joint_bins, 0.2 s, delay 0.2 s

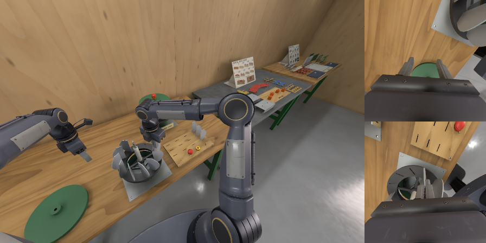R joints -4 38 38 87 -40 78 103, 461 -35 171, 1 0 -100, -77 -64 -1, 2. L joints 7 27 8 80 -24 75 -53, 513 285 176, 0 -1 -100, -86 -51 1, 60. Torso joints 504. Base. Camera 52 -29 672, 70 -26 -66, -35 -94 0

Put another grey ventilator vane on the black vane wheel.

124 123 123 135 132 124 153 0 128 128 128 128 128 128 128 139 128 128 128 128
